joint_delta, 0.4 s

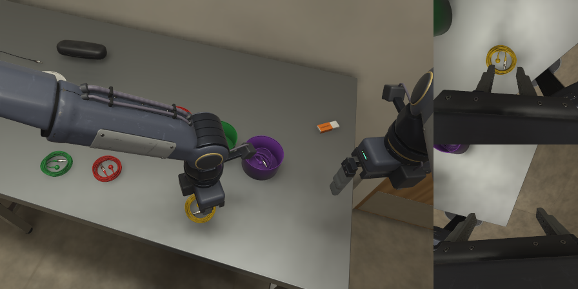R joints -5 18 -17 85 -15 75 -30, 463 -347 202, 0 0 -100, 38 -92 0, 109. L joints -30 46 13 95 -30 57 6, 404 -59 71, 0 0 -100, -82 -58 0, 39. Torso joints 513. Camera 151 -139 679, 54 13 -83, 28 -96 4

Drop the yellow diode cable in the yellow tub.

L488532496511484463508500
